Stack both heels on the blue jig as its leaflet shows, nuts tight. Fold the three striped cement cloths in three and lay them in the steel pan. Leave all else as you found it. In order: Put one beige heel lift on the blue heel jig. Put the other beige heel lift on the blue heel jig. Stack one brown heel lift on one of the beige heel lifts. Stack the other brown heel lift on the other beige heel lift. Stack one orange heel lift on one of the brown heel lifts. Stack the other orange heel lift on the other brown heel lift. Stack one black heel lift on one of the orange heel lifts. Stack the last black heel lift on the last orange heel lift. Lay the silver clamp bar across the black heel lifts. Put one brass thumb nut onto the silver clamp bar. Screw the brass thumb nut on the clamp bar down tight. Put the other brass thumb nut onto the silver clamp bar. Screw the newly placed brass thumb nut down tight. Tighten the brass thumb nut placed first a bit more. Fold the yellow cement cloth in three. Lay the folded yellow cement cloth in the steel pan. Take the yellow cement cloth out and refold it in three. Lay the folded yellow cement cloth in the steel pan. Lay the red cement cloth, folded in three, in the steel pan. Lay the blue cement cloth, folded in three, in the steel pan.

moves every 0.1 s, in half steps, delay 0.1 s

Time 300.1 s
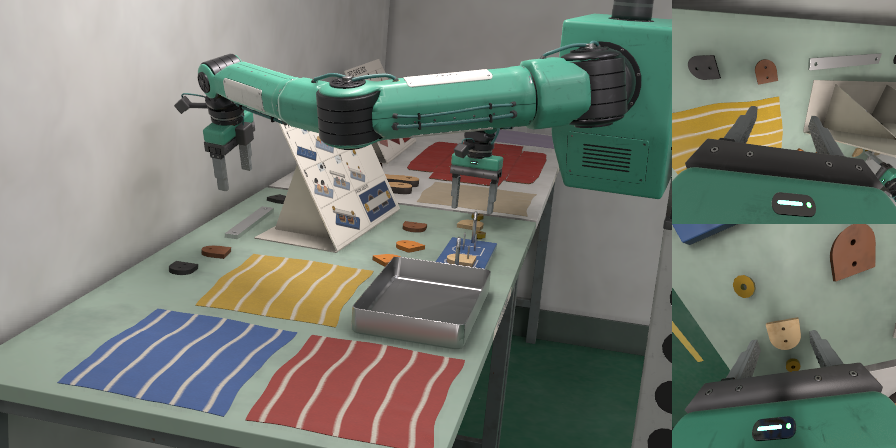C515 R593643818500600500408500539074e666568872 L461612735512595528544469584077e512562646

hold
R501506499500500500496
R501516499500500500494
R501526499
R503532497e490508499
R504534498
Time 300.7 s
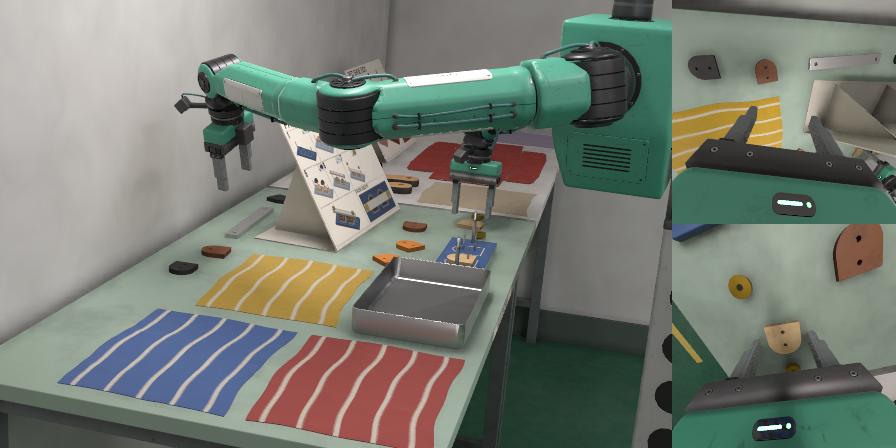C515 R593648817500600500408501539068e666570872 L461612735512595528544469584077e512562646

R501528499501502501500
R501520499
R501510499
hold
R501500499
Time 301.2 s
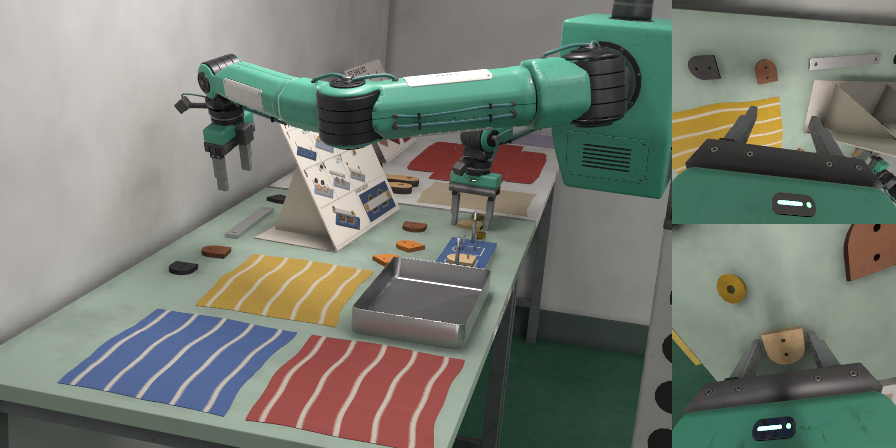C515 R593653818500600500408500539068e665572871 L461612735512595528544469584077e512562646

hold
hold
R501500499500500500472
hold
hold
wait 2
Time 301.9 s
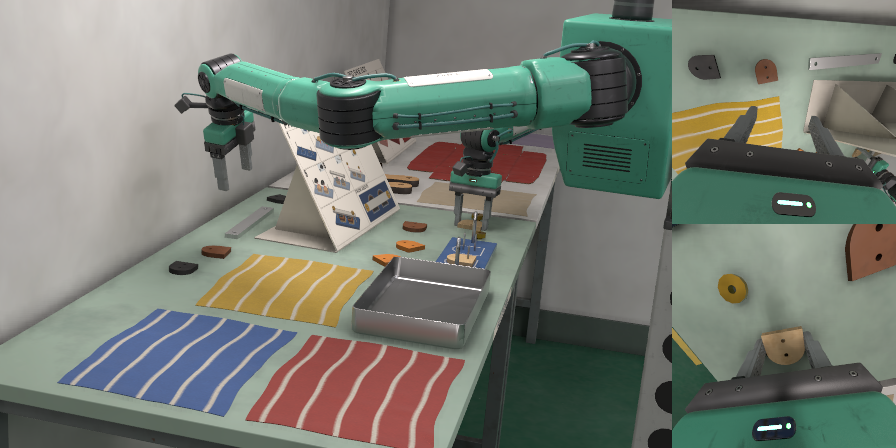C515 R593653817500600500408500539055e665572871 L461612735512595528544469584077e512562646

hold
R500488500
R500476500
R501458496500498500500
R501444493500494500500
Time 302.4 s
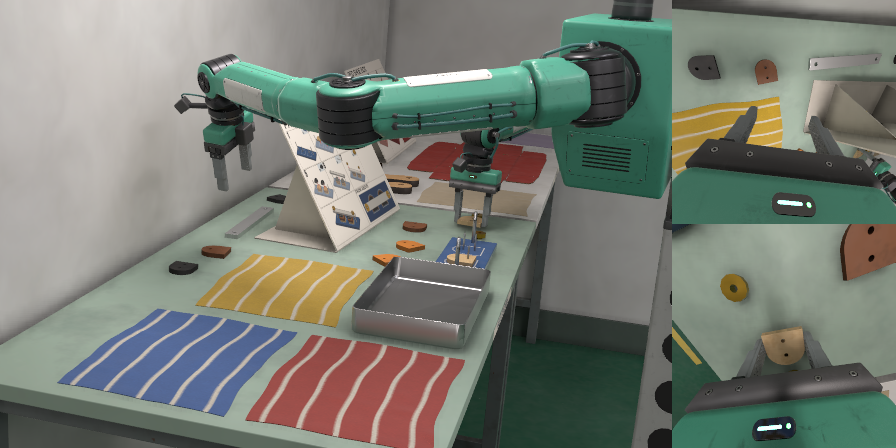C515 R593650818500600500408500539055e665571871 L461612735512595528544469584077e512562646

R500444489500488500500
R498452479500482500500
R496462472500474500500
R495470468500468500500
R495476465500466500500
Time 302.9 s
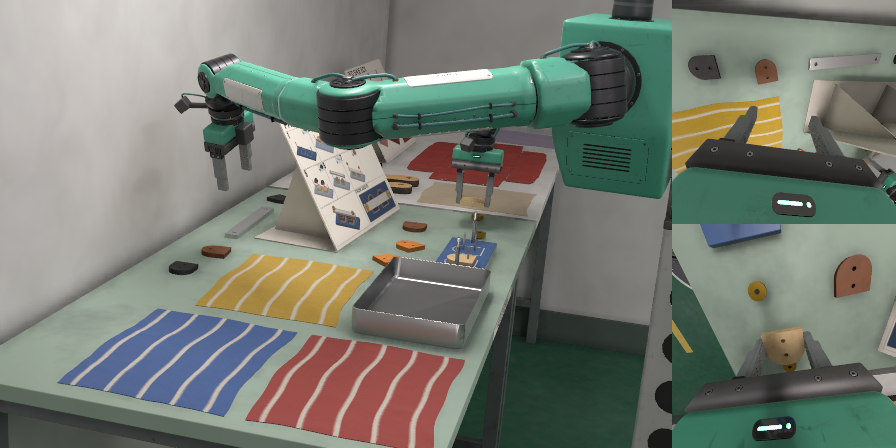C515 R592637812500600500402500520055e663568872 L461612735512595528544469584077e512562646

R496478463500464500500
R496476463500464500500
R495476462500464500500e458500498
R493476463500464500500
R495476465500464500500
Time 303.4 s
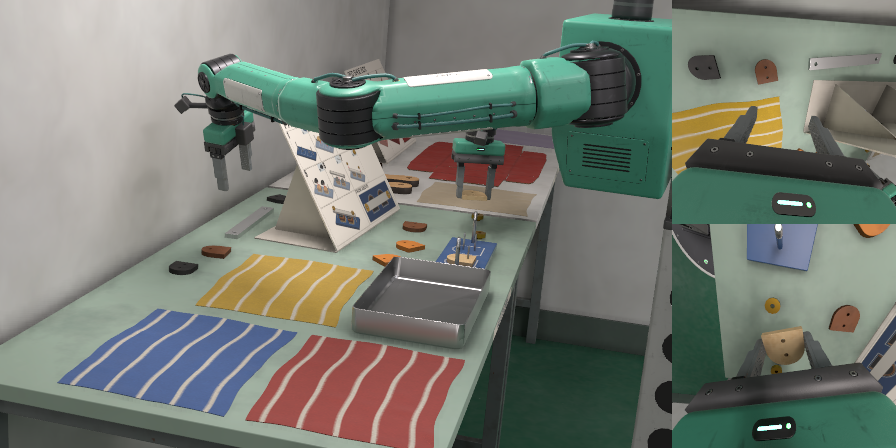C515 R590631803500600500401500487055e653569872 L461612735512595528544469584077e512562646

R496476463501466501500
R495480462501466501500
R495484459500464500500
R496490455501464499500
R497496451501464499500
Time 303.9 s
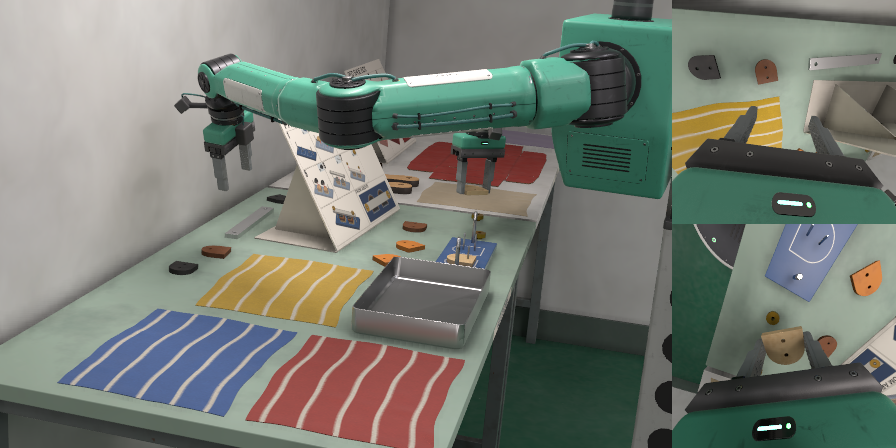C515 R589627794499600500409500458055e644570871 L461612735512595528544469584077e512562646

R497500448500464500500
R497502448500466500500
R497502448500466500500
R497500448500464500500
R497500448500464500500
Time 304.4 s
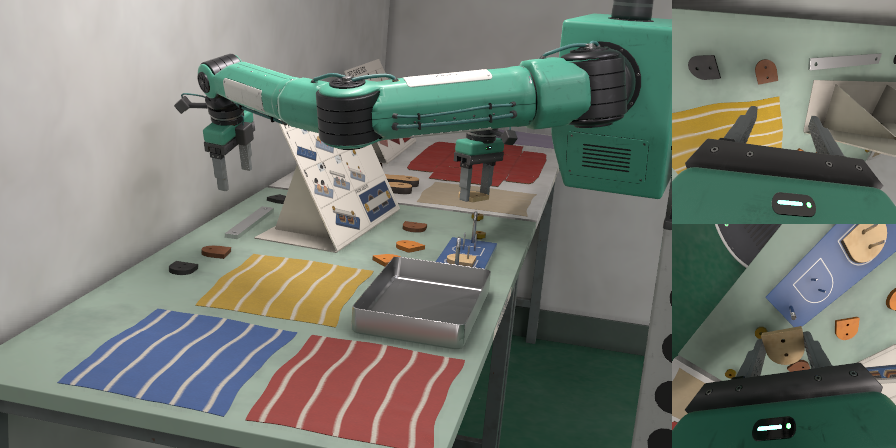C515 R587627779499600501430500428055e625576864 L461612735512595528544469584077e512562646

R499502446500464500500
R499502446500464500500
R497502448500464500500
R497502451500466500500
R499504452500468500500
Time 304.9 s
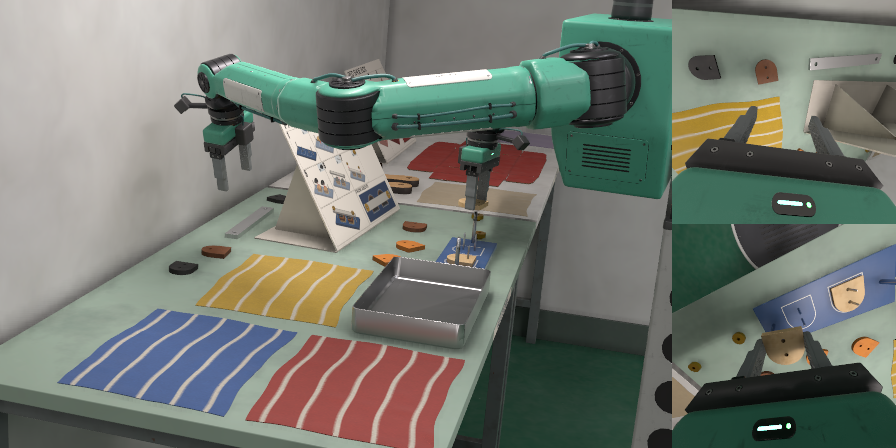C515 R586628767499600501455500411055e612579857 L461612735512595528544469584077e512562646

R500510459500472500500
R499520472500480500500
R500528483500488500500
R501534493
R503534500
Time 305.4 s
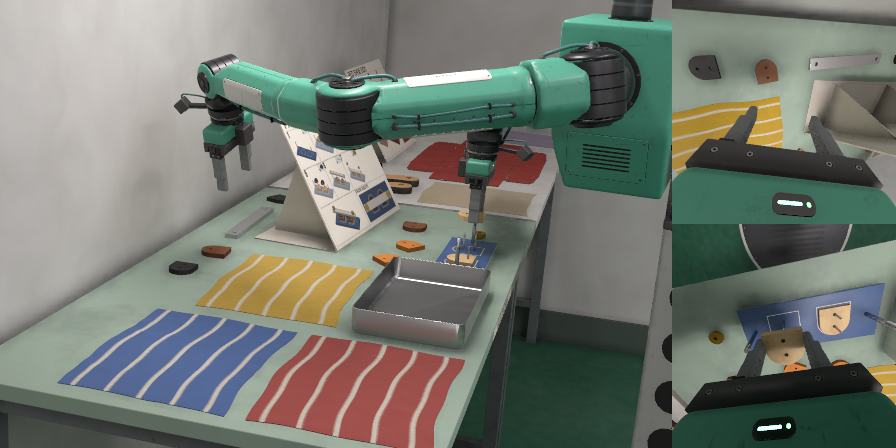C515 R586633758500600501473501404055e603582850 L461612735512595528544469584077e512562646

R501526501
R501516501
R503508500
hold
hold
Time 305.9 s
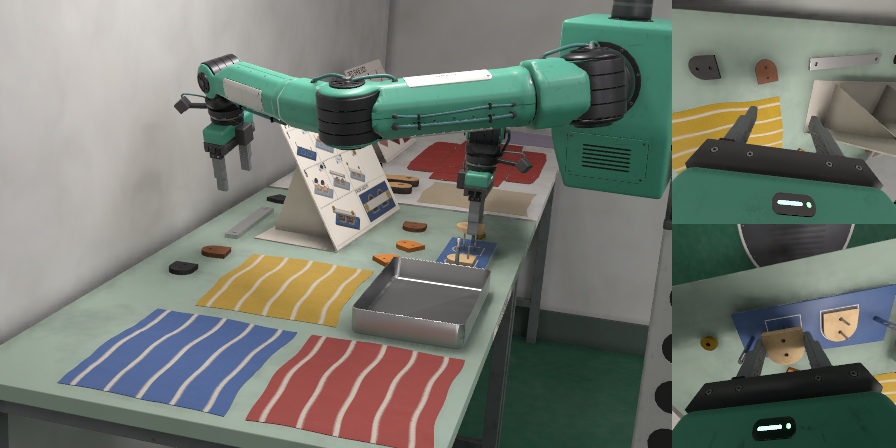C515 R586638759500600501473500404055e605585849 L461612735512595528544469584077e512562646

hold
hold
hold
R504498501
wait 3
R500500500
R500502500
R500508497499502499500
R500512497
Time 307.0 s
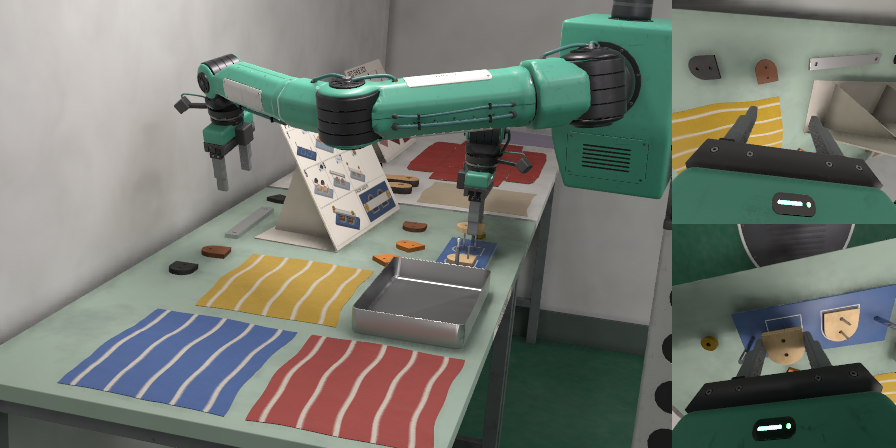C515 R586639759500600501473500404055e606586850 L461612735512595528544469584077e512562646

R501514499
R503518500
R503522500
R501524501
R501524501
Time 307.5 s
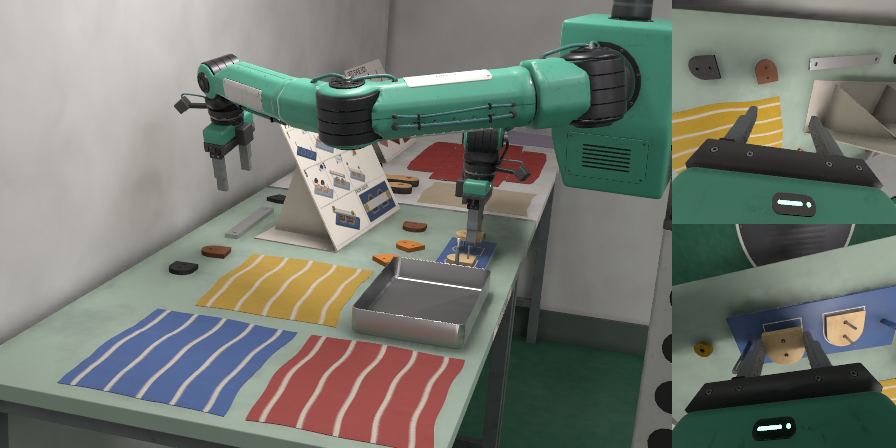C515 R586643758500600500472500404055e607588849 L461612735512595528544469584077e512562646

R500524500
R501518499
R503512500
hold
hold
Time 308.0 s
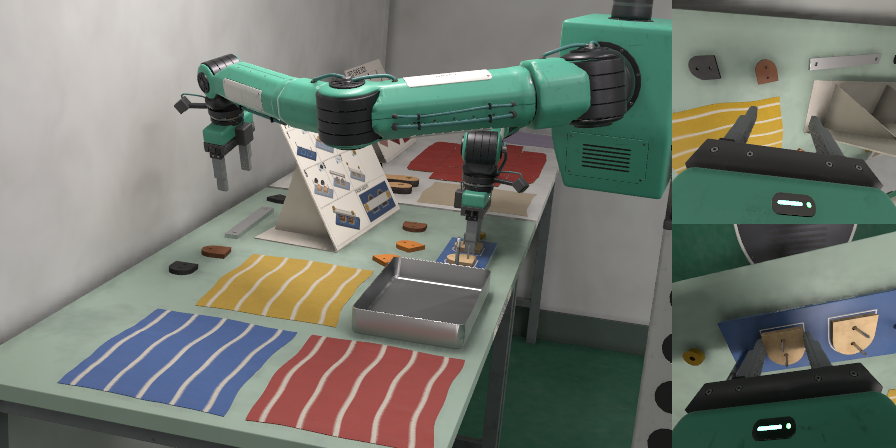C515 R586649758500600500472500404055e608590849 L461612735512595528544469584077e512562646

hold
R501498499500500500510
hold
hold
hold
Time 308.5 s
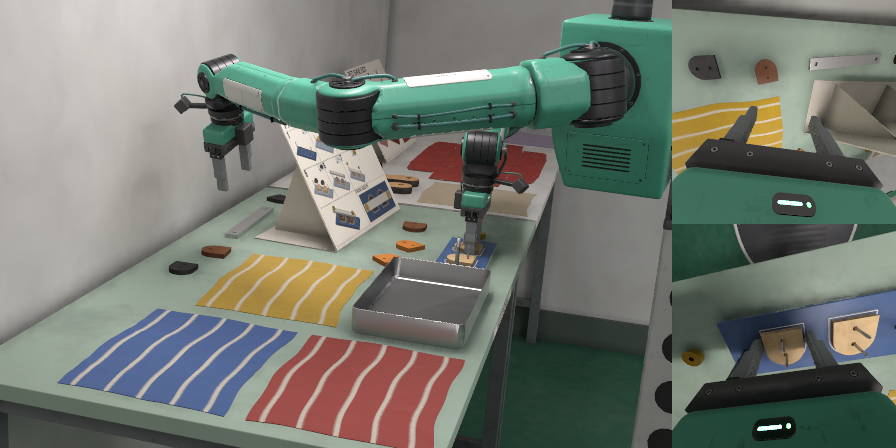C515 R586649758500600500472500404065e608590849 L461612735512595528544469584077e512562646

R503500500
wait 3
R503490500 L501508501496498502497
R503476500 L497522503492494503500
R501456501 L492542506487488505500
R499440501 L487560507483482506500
R497426503500502500500 L483574509479478505500
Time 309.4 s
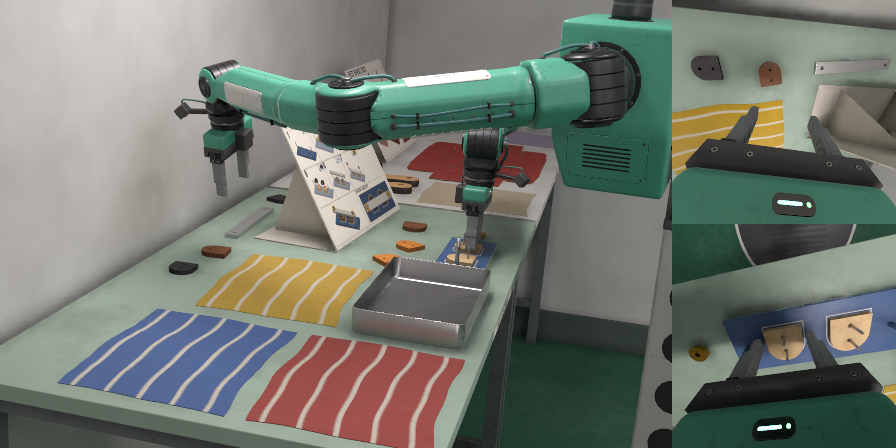C515 R586643759500600500472500404065e606586850 L459619736508597522539477589074e512563651

R496422504500506500500 L485576510478478506500
R492432514500512500500 L485574510476478508500
R489454523500520500503 L487564507479480508500
R487476534500528500500 L492548506485484505500
R484490540500534500500 L494530503490490505500
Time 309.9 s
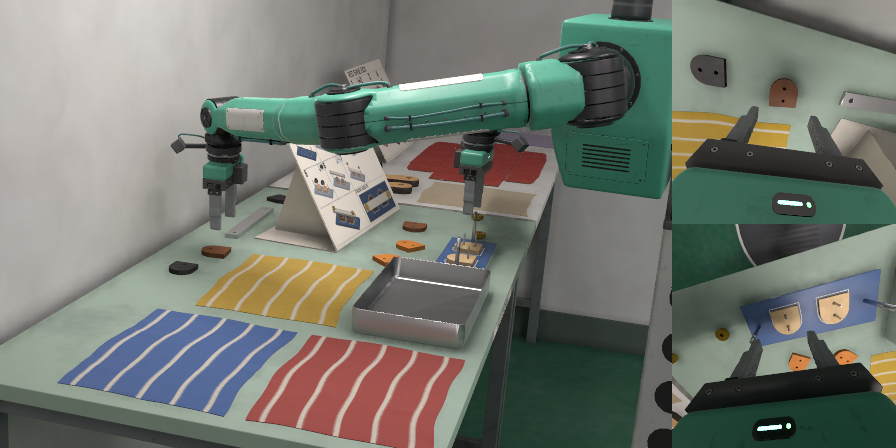C515 R583627762500600500464500407068e605579852 L455637738501600505523495597074e513567664

R483498542500536500500 L499512501494496503500
R483500542500538500500
R484500540500538500500
R484500540500536500500
R483500542501536501500
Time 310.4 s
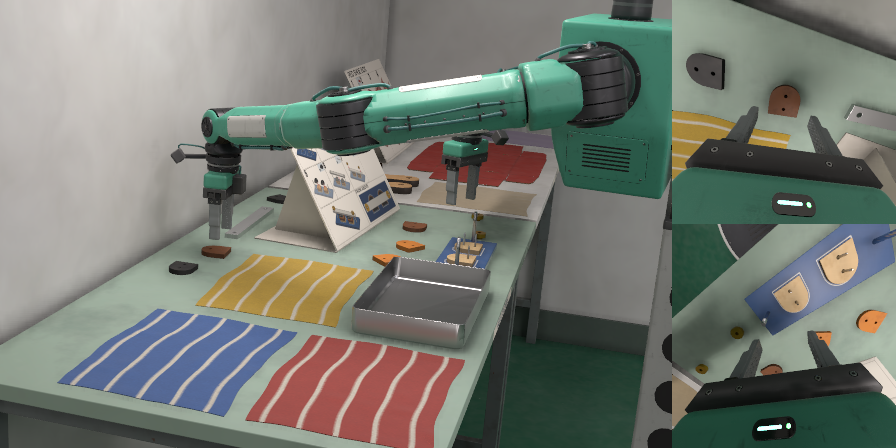C515 R578626773500600500435500424068e615577859 L454641739500600500519500598074e513569668

R483500542501538501503
R483500539500538500500
R484500540500536500500
R483498542500536500500
R483500542500538500500
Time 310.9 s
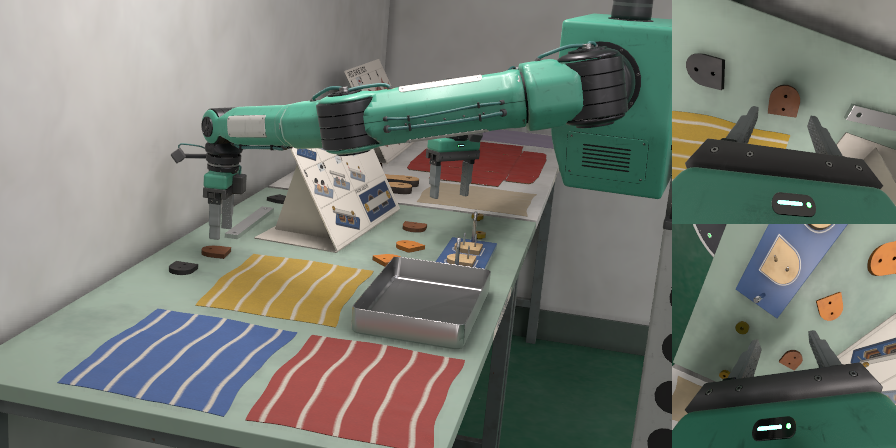C515 R573627784500600500413500451071e623576863 L454641739499600500519500598074e513569668

R484500540501538501500
R483502542501536501500e520490511
R480510542500536500500
R479520543500538500500
R477534544501538501500
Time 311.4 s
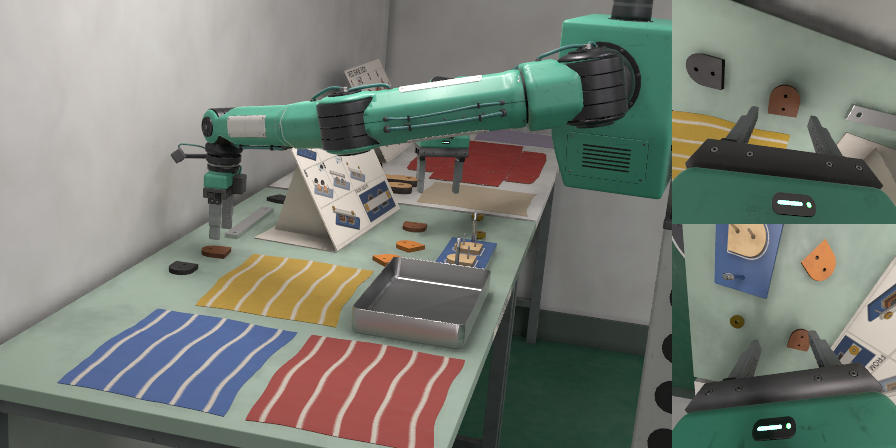C515 R567629797501600500401500487071e630575866 L454641739499600500519500598074e513569668

R474542545501536501500
R476546540499534501500
R477544539499530501500
R484534529501524501500
R489520517501516501500
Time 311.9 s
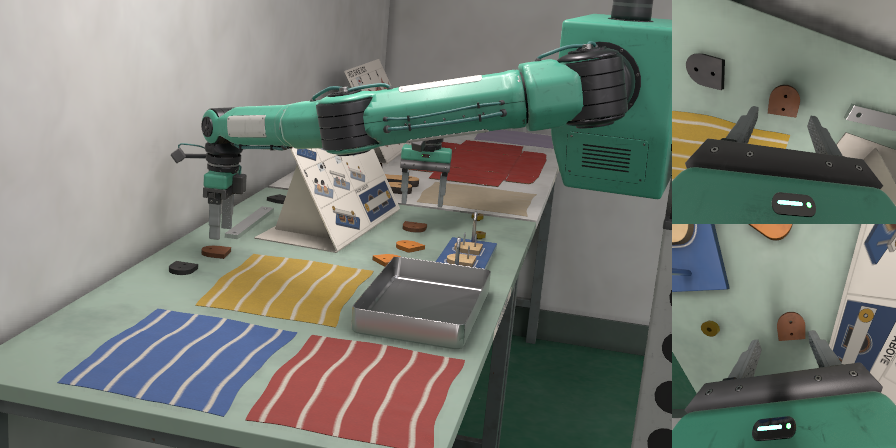C515 R561641808500600500402500518071e634578866 L454641739499600500519500598074e513569668

R496510507
R501502501500502500500
R501498499
hold
hold
hold
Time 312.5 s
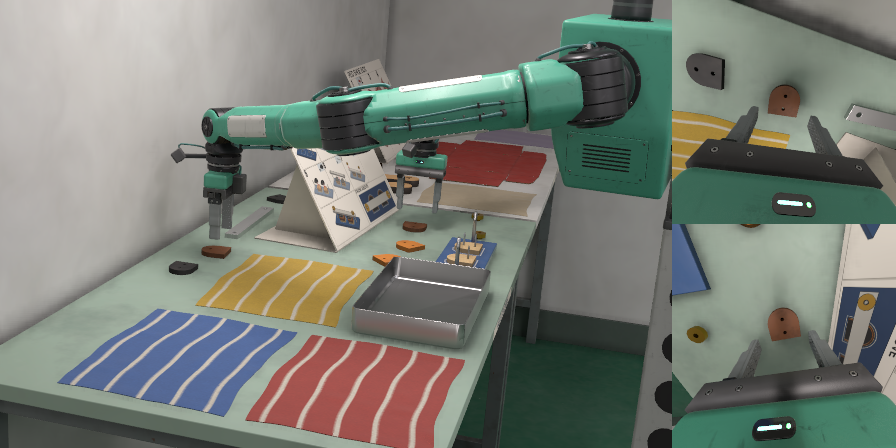C515 R560643810500600500403500524071e634579866 L454641739499600500519500598074e513569668

hold
R501498496
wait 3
R501506499500500500496 L501506499500500500493
R500514500500500500494 L501516499501500499492
R500526500 L501528499
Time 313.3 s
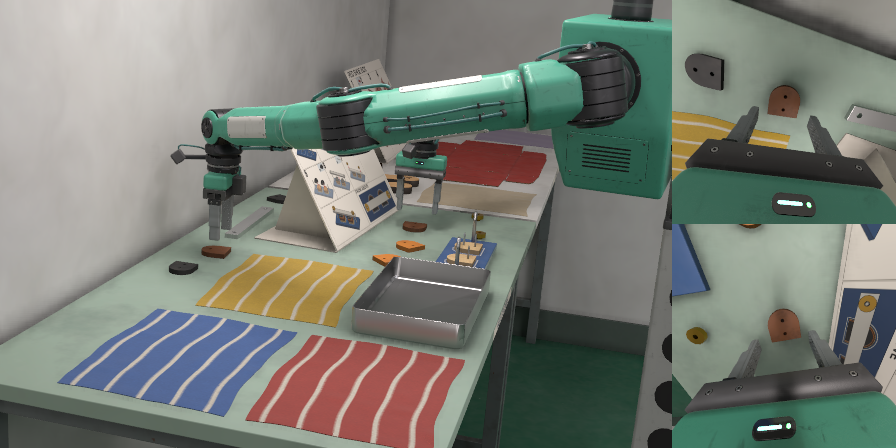C515 R560644809500600500403500524065e634579866 L454642739500600500519500598066e513569669

R499532499 L500534497500498500500
R500534497 L501536496500498500500
R501528499 L503530497
R501520499501500501500 L503520497
R501510499 L501510499
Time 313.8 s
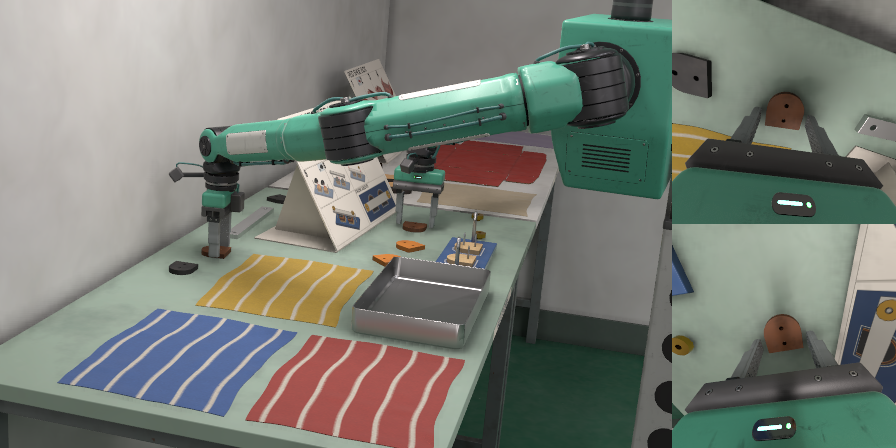C515 R559652809500600500403500523065e634583864 L454651739501600500518500598066e515574671

L501504499
hold
hold
R501500499500500500472 L503498497500500500471
hold
R501498499
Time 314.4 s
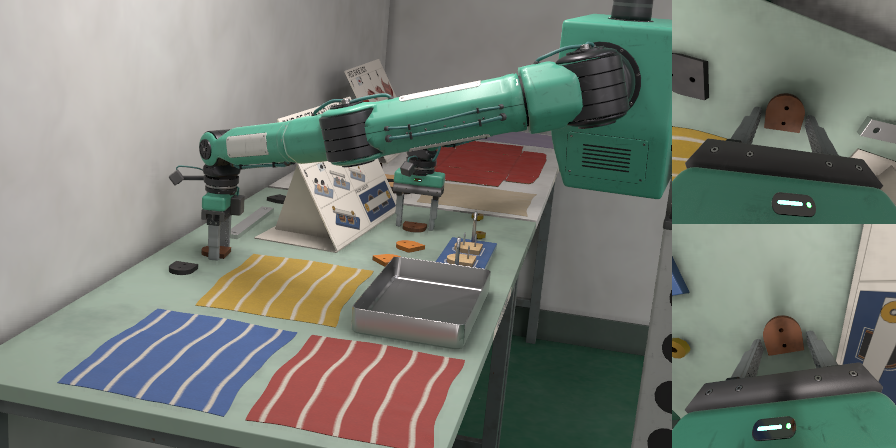C515 R559653809500600500403500523053e634583864 L454652739500600500518500598053e515574672

hold
L503498500
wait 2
L501488499
L503474497
L506456497
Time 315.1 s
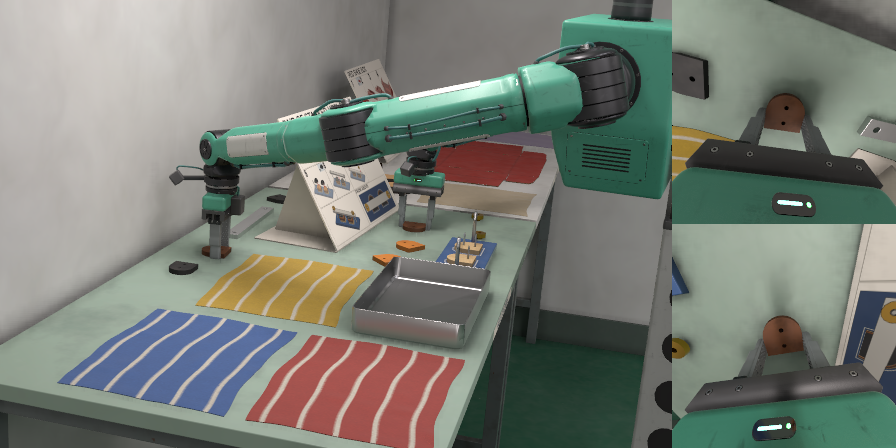C515 R559653809500600500403500523052e634583864 L453651739500600500518500598052e515573671

L514442494
L531438488
L549442483
R501498499 L569450474
L584454469
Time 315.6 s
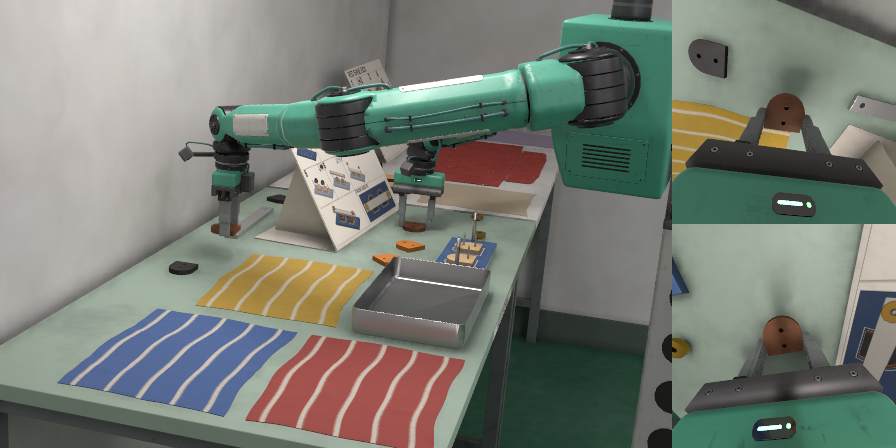C515 R559653809500600500403500523052e634583864 L461637736499600500518500598052e512566657

L593460469
L594462471
L596468478
L599476486500502497500e506488459
L600486496
